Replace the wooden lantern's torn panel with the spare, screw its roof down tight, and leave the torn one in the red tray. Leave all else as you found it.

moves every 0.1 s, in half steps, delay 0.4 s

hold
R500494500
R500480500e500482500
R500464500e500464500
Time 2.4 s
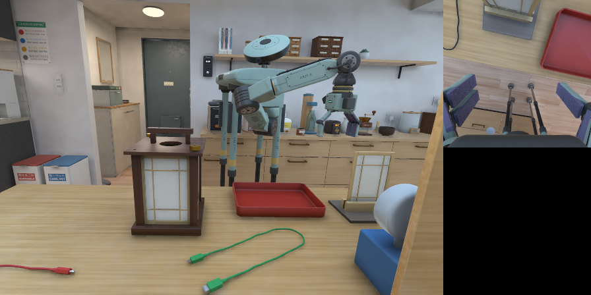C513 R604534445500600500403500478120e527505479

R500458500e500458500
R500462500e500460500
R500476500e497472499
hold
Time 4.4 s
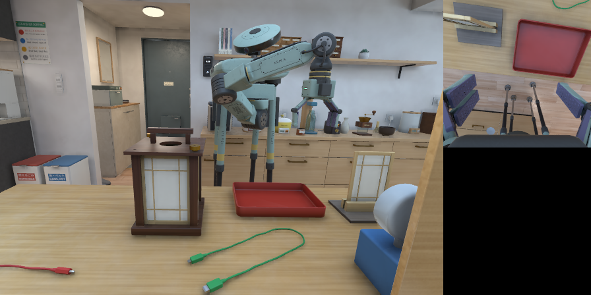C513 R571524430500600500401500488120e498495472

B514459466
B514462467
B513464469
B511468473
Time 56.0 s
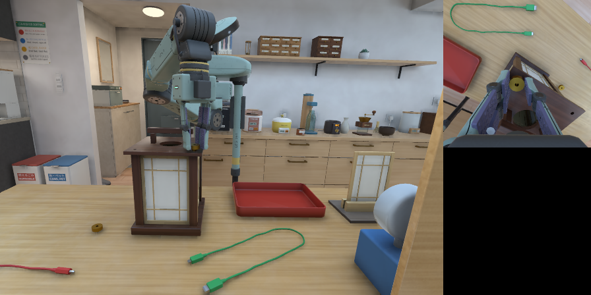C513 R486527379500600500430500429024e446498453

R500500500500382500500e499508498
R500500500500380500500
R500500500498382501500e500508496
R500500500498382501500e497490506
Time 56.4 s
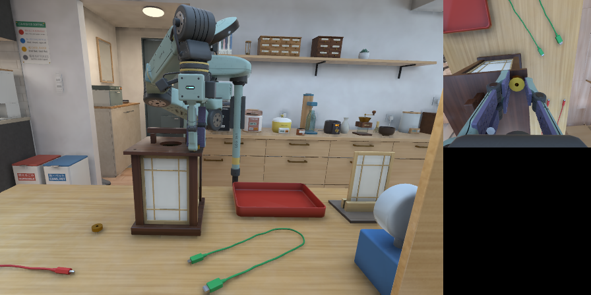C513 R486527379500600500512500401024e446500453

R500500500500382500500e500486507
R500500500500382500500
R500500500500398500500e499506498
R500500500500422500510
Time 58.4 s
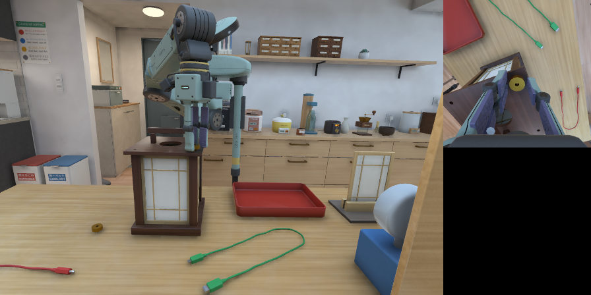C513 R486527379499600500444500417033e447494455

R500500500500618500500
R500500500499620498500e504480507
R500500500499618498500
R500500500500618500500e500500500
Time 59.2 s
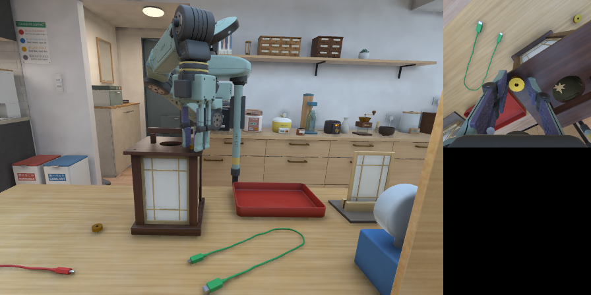C513 R486526379500600500431500573033e448488457

R502500499500602500500
R501500502499584498500e501486506
R500500500499548498500
R500500500500516500500
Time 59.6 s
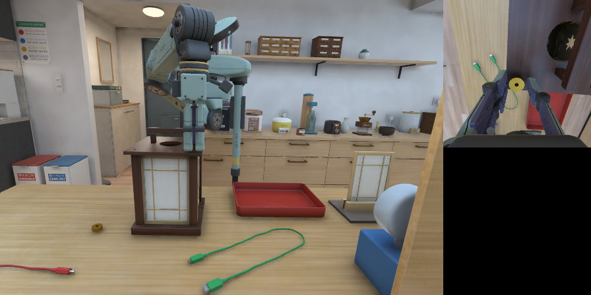C513 R486526379500600500513500599033e448488457

R500500500
R500500500500500500500
R500500500500494500486
R500500500500466500500
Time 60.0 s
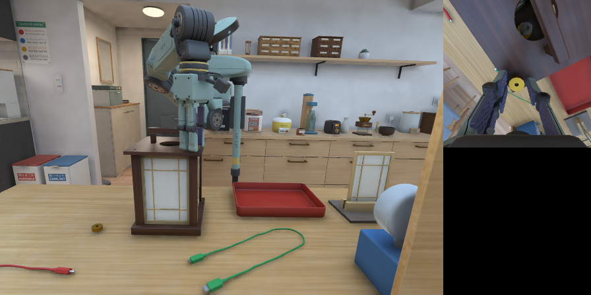C513 R486526379501600500550500586033e448487458

R500500500500432500500e497508495
R498500501500406500500
R498500501500390500500e496516493
R500500500500384500500
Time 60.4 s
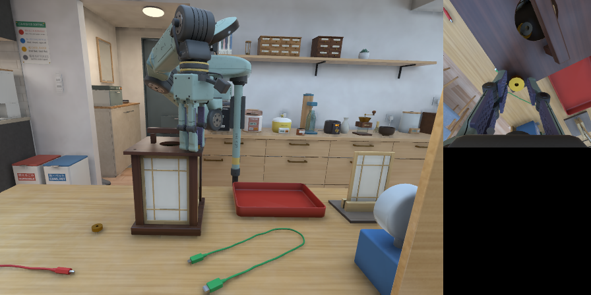C513 R486526379500600500546500589033e448487458

R500500500500382500500e499516491
R500500500500380500500
R500500500500382500500e498514492
R500500500500382500493
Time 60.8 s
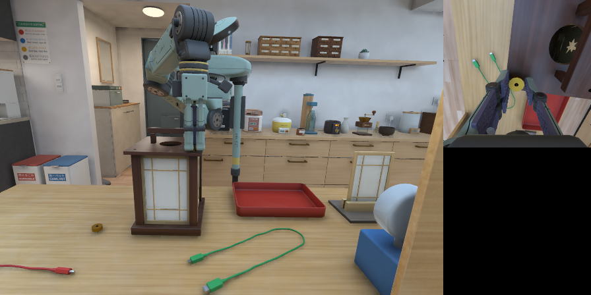C513 R486526379500600500465500594024e447491457

R501500502500382500504e499512494
R501500502500380500500
R500500500501380502500e503510494
R500500500501380502500
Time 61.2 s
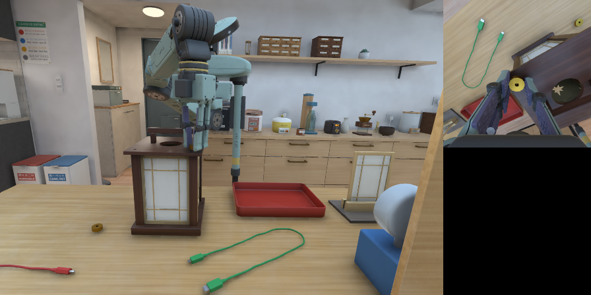C513 R486526379500600500405500531024e447494455

R498500501500382500500e498510497
R498500501500380500500
R498500501500380500500e498508497
R500500500500380500500
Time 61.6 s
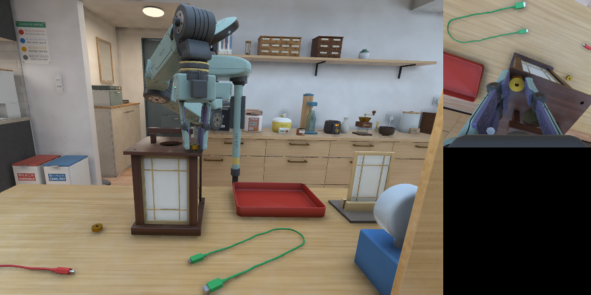C513 R486526379500600500416500445024e447497454

R500500500500384500500e499508498
R500500500500380500500
R500500500498380501500e499508498
R500500500498378501500
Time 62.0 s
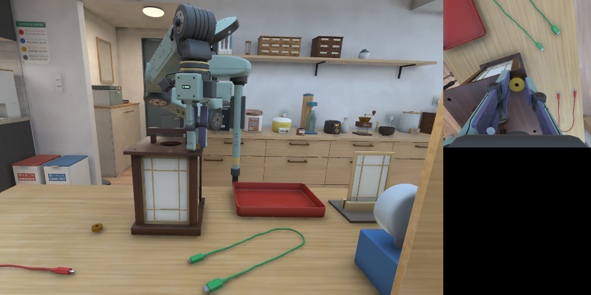C513 R486526379500600500490500401024e447499453

R500500500500382500500e499492505
R500500500500380500500e497486506
R500500500500386500500
R500500500500396500500e499506498
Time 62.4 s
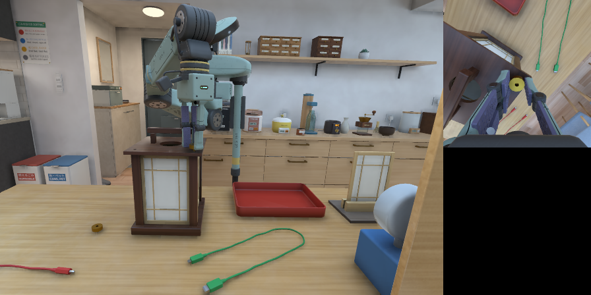C513 R486526379500600500571500430024e447501452

R500500500500422500510
R500500500500484500509
R499500498500550500500e500494504
R499500498500592500500
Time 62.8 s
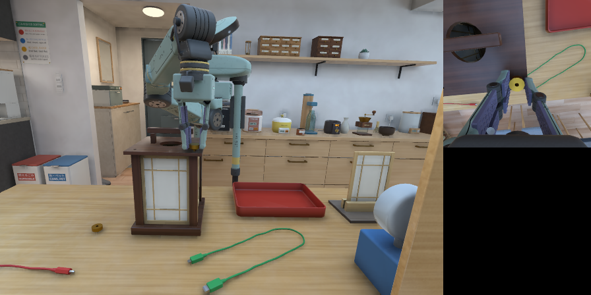C513 R486526379500600500600500507024e446500452

R500500500500612500500e499490505
R500500500500618500500
R500500500500618500500e500490504
R500500500500620500500
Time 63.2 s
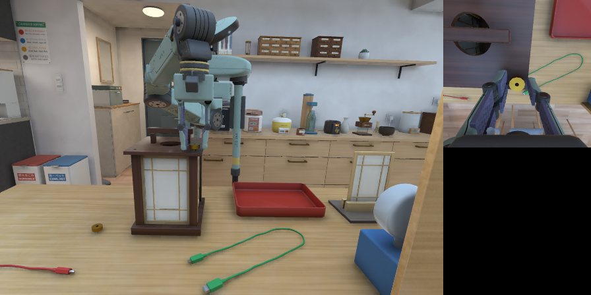C513 R486526379500600500599500484033e447499452

R500500500500620500500e501486506
R500500500500620500500
R498498501500618500500e501486506
R498500501500620500500
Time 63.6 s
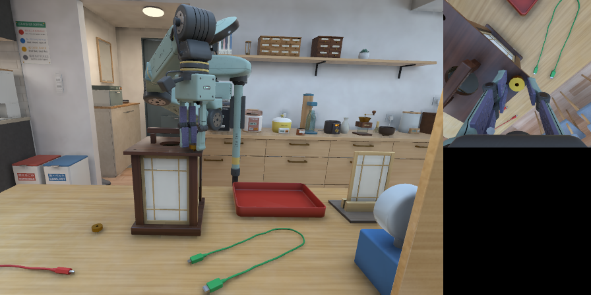C513 R486526379500600500551500414033e447498453

R500500500500620500500e501484506
R500500500500620500500
R500500500500618500500e504484507
R500500500500620500500
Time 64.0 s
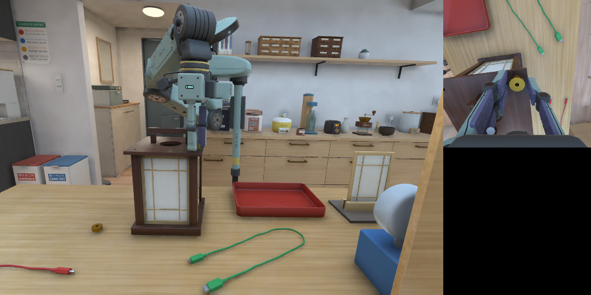C513 R486526379500600500464500407033e447495455

R500498500500618500500e504484507
R500500500500616500500
R500500500500618500500e503482510
R500500500500620500500
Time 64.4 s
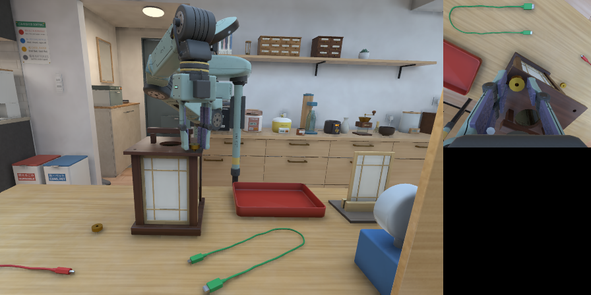C513 R486526379500600500404500471033e447491456

R501500502500622500500e498500501
R501500502499620498500
R500500500499620498500e496506500
R500498500500618500500
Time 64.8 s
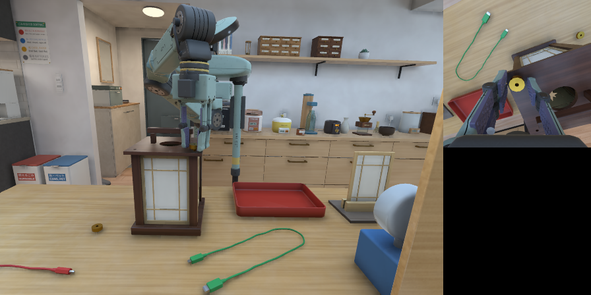C513 R486526379499600500416499555033e448488457

R500500500500618500500
R500500500500604500500
R500500500500580500486e503486505
R500500500500516500500
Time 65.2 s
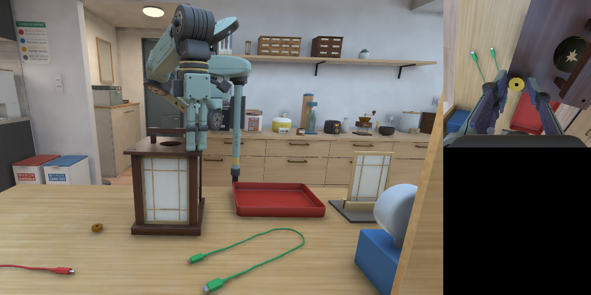C513 R486526379500600500479500598033e448489457

R500500500500450500500
R500502500500408500500e497514495
R500500500500388500500
R500500500502382499493e498518492
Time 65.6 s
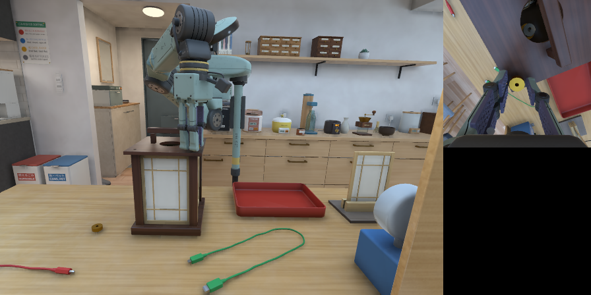C513 R486526379500600500544500590029e448487458

R500500500500382500504
R500500500500380500500e498514492
R500502500500380500500
R500502500500382500500e497514495
